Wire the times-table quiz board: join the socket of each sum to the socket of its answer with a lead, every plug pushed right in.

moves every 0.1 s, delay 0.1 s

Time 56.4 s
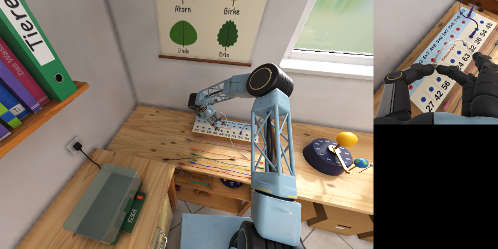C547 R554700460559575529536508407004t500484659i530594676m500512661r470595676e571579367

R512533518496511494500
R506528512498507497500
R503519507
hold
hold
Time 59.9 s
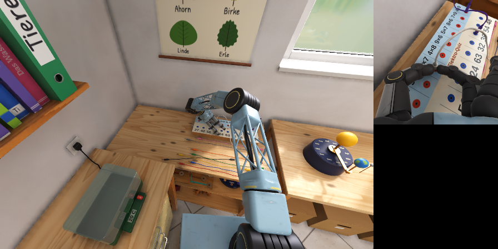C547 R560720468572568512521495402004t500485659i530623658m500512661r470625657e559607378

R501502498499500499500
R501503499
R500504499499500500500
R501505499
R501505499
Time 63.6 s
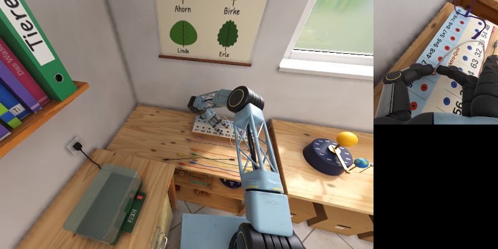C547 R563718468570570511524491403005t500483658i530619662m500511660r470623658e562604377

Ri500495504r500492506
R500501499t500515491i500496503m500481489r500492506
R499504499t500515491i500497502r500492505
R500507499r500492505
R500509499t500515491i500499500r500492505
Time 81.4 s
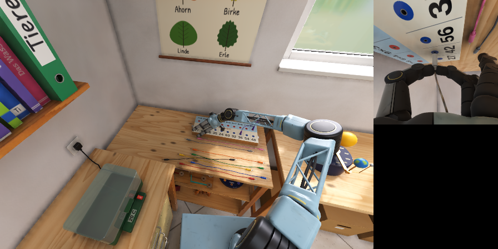C547 R532718458439570537445495417000t500486657i530603672m500508658r470605672e637624347

R500514499
hold
R501509498
hold
hold
R501505499t500513494i500501499m500481490r500500499
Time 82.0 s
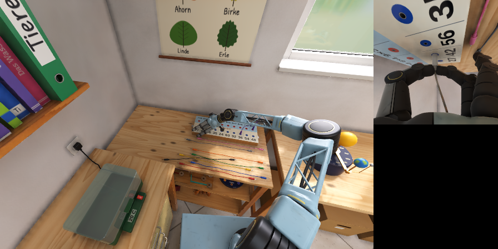C547 R532720458439571537445496417000t500487656i530596676m500508658r470601674e637625347

R500501499t500508497i500512494m500490495r500509494
R500499500t500501500i500520488m500501500r500516490
R501498499t500499501i500522486m500505502r500516489
R507495496t500499501i500518487m500505502r500513490
R514489492t500499501r500508493
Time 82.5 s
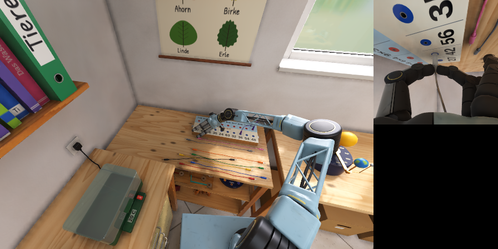C547 R532719457439571536445495417003t500485658i530617663m500512659r470617664e637624347

R523478490503499498500r500510491
R526469491508497495500m500499500r500505496
R525463494514495491500i500501499m500499500r500504496
R522459496518494487500
R520446496520494487500t500500499r500501498
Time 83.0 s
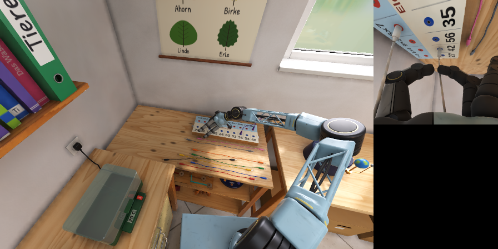C547 R543709453443571542449510414006t500485658i530624657m500514661r470624658e644614337

R520430492519496487500
R512437491510498492500
R503443494503499496500r500501500
R516457485498502497500r500500501
R534476475496505496500r500500501
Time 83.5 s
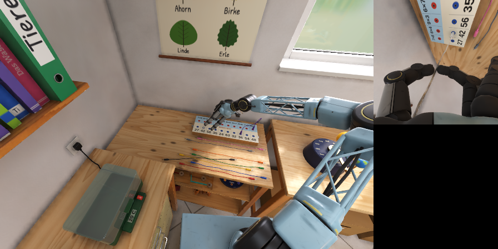C547 R550677450451569554457534417005t500485657i530625657m500513660r470626656e643586326

R544493471492508495500
R547498471490511494500e493459471
R546499471488514493500e482453476
R544499471487515492500e477454480
R544500472487517492500t500500501r500502498e475458484
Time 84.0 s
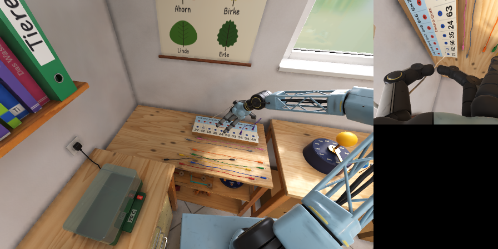C547 R573674435469581549445527421005t500485657i530625657m500513660r470623658e641565311

R544501473487518492500
R542504474487520494500
R542508474487521495500
R541514475487521497500
R538519477487522499500
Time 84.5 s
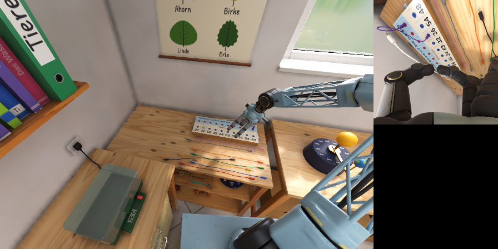C547 R595676421492593536423517439005t500485658i530625657m500513660r470623659e630548304

R534526480488522502500
R531532483488522504500
R526539485488522506500
R520544489488521507500
R514548493488520507500
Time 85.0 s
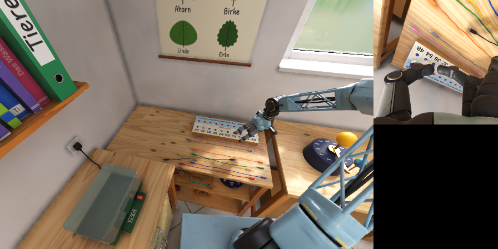C547 R611693411495598518404501472005t500485658i530625657m500513660r470623659e631551308

R509549496489519508500
R505548498490516508500
R503543499492513507500
R501534500494509505500
R500523500496506504500
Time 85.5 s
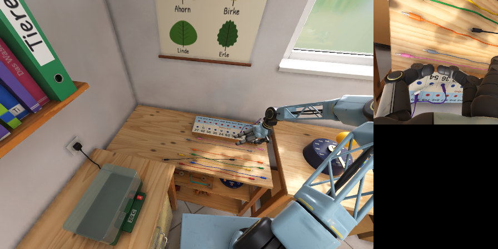C547 R615717409484599503401484502005t500485658i530625657m500513660r470623659e639571320

R500512500
hold
hold
hold
hold
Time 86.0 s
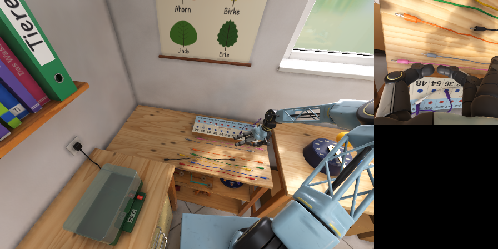C547 R615721409482598501402482506005t500485658i530625657m500513660r470623659e642577322

hold
hold
R500507503500501500500
R501515505500501499500
R502524506
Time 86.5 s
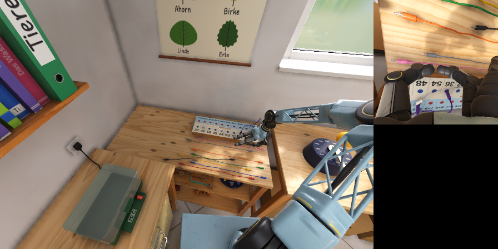C547 R615723410482598501402482507005t500485658i530625657m500513660r470623659e642577323

R502526505
R501523503
R500517501
R499509496
R498503491
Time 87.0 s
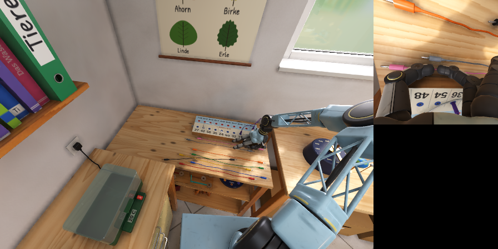C547 R615734411482598501402482507005t500485658i530625657m500513660r470623659e642586328

R497500486
R496500483
R496500482
R496499482
R496499482
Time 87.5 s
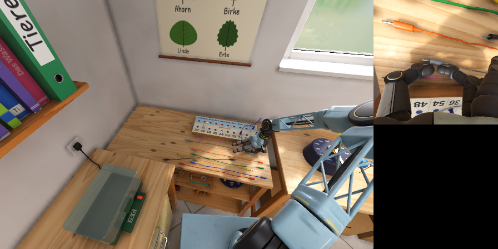C547 R614734403483598501402483507005t500485658i530625657m500513660r470623659e642582325

R496500482500500500500
R496500484
R497500487m500501500
R498500493
R499501497
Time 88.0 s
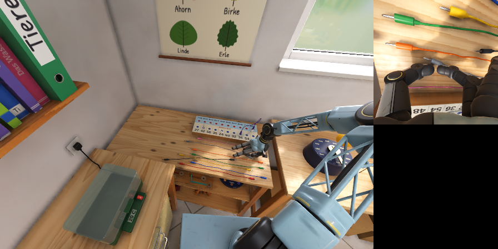C547 R612734396483599502402483507005t500485658i530625657m500512660r470623659e642578322

hold
Rm500501501
Rt500500499
R500500500t500499499m500502501
R500494502t500495500m500507502
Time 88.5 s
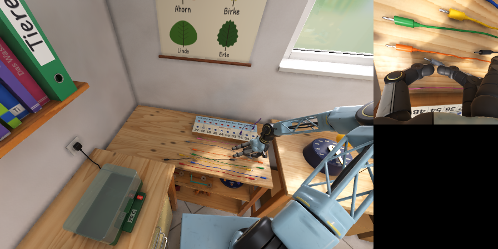C547 R612734395483598501402483507005t500485658i530625657m500513659r470623659e642578322

R500486504500499499500t500494500m500509502
R500482505499492495500m500505500
R499483504498484490500m500501499
R497486504496477486500e469482521
R496487504494473483500m500499500e462483527
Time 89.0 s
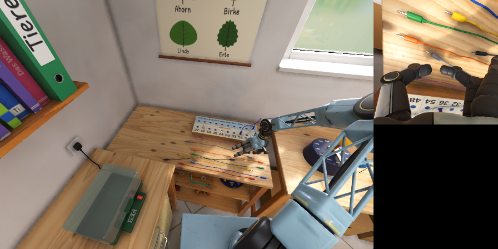C547 R612727397492600498401492492018t500479658i530625657m500520660r470623659e637572324

R495487504492471482500
R493488504490470483500
R492490502487470484500
R491491502486471484500
R489493501484471484500
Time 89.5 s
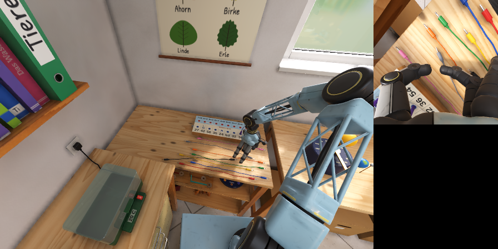C547 R610722398525596485420512442017t500479658i530625657m500519660r470623659e619566337

R487495500482472485500
R486498499480473487500
R485500499479474488500
R485503497480477489500
R485504498481481490500
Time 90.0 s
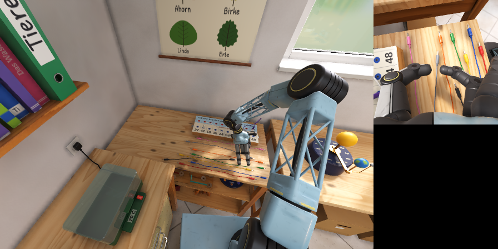C547 R604720397554580476460500409017t500479658i530625657m500519660r470623659e601570352

R488507498485486493500
R492509499490492495500
R496508498495496497500
hold
hold
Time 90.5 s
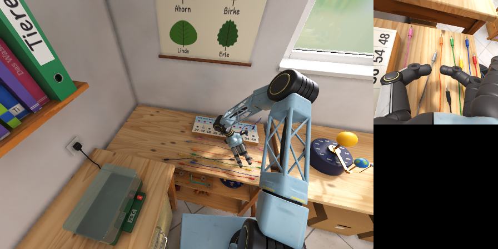C547 R599723396566570472476484404017t500479658i530625657m500519660r470623659e591579361

hold
hold
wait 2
R504503499500502500500
R507506499500505500500
R510508498500509500500
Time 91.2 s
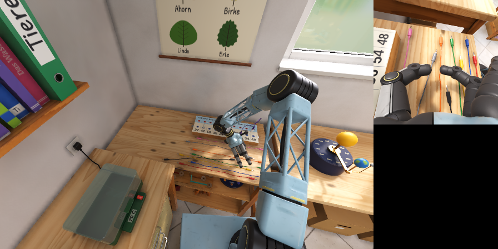C547 R600724396566570471474485405017t500479658i530625657m500519660r470623659e591579362

R511509498500512501500
R512510498500514501500e516516501
R513512497500513500500e515518502
R514516496500509500500
R514518495500504500500
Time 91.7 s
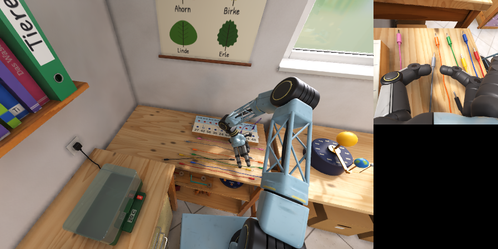C547 R606729395558570458455484412017t500479658i530625657m500519660r470623659e597587363

R511516495
R506512496
hold
hold
R500501500
Rt500500501
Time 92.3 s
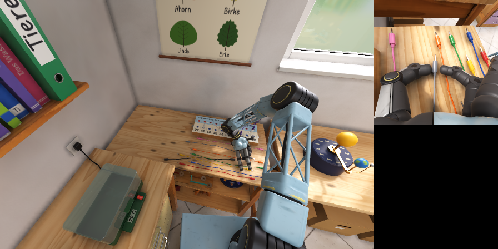C547 R610735393557570457453484413017t500479657i530625657m500519660r470623659e600592364

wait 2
R500500499t500502501m500496500r500502498
R500499499t500504501m500495500
R500499500t500504500m500495500
Rt500504500m500495500
Rt500504500m500495500
Rt500504500m500495500
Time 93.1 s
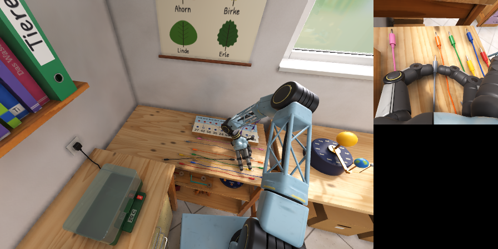C547 R610735393557570457453484413007t500483658i530625657m500513660r470622659e600591363

Rt500500499m500499499
Rt500504496i500496503m500490494r500501499
Rt500510493i500493506m500482488r500497502
Rt500514491i500493506m500477484r500493505
Rt500515491i500492506m500476484r500492506
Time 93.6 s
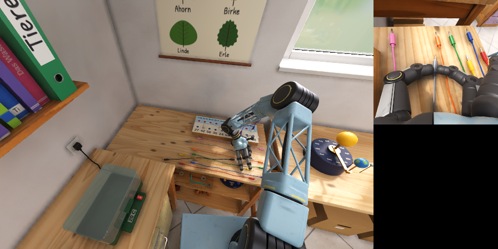C547 R610735393557570457453484413005t500484658i530621660m500512660r470620661e600591363

Ri500492506r500495504
Ri500492506r500496503
Rt500516490i500492505r500496503
Ri500492505m500476484
R500501500i500492505
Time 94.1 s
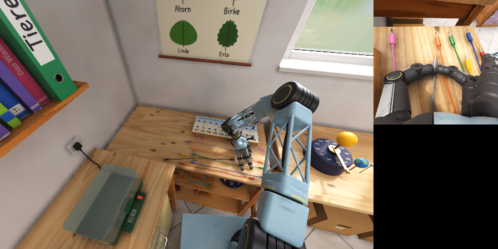C547 R610735393556570456453483413005t500484659i530609669m500511661r470613667e600591363

R500500500i500492504
R500492500
R500482500501500500500
R498469501504499502500i500496502r500497502
R496461503508498504500
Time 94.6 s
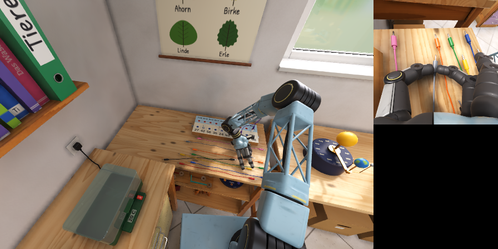C547 R610731393556570457453484413004t500484659i530598675m500511661r470609669e600588362

R489457509512497507500
R482458516514496511500
R475465523515495513500
R472474526515495515500e514470471
R470483528516496517500
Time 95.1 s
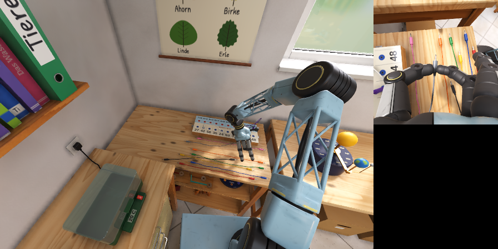C547 R604713398549583474459495409004t500484659i530595676m500511661r470607671e603565348

R470488529516497519500
R469492529515498520500
R469496530515498521500
R471499529515499522500
R471501528515501524500
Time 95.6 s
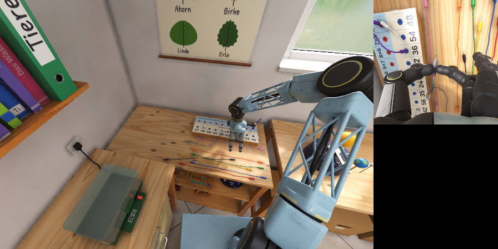C547 R586706416519598504464510407004t500484659i530595676m500511661r470607671e612559337

R471501528514502525500
R472502529513502525500
R473504529513504525500
R474506530512505525500
R474508530511506526500
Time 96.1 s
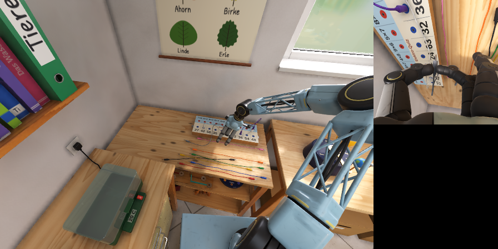C547 R570706431480594527455516412004t500484659i530595676m500511661r470607671e629571332

R476511530510507525500e535558498
R482514529508508523500e528559501
R487517526506508519500e525561500
R494519520503506514500e521557499
R499518513502504508500e514544499
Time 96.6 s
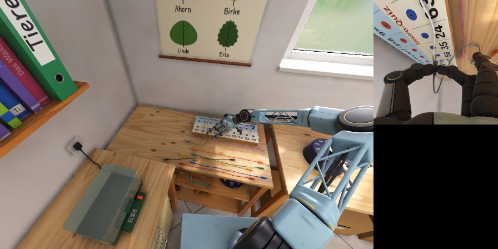C547 R559710446451575544439507421004t500484659i530595676m500511661r470607671e645598331

R500510507e507526500
R500505502e503510499
Re500501500
hold
R500500500500500501500
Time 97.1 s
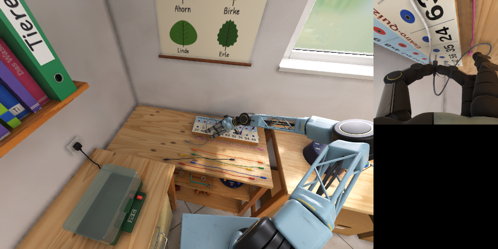C547 R558715450447570547436504423004t500484659i530595676m500511661r470607671e648610331

hold
hold
hold
hold
hold
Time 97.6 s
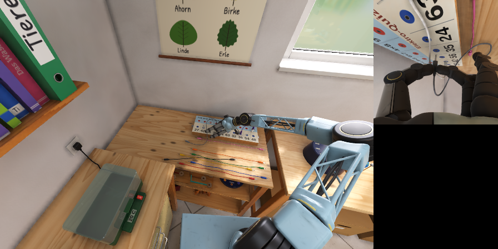C547 R558715450447570547436503423004t500484659i530595676m500511661r470607671e649611331

hold
R500501500
R500503500501500500500
R500504499502500500500
R500504499502500501500
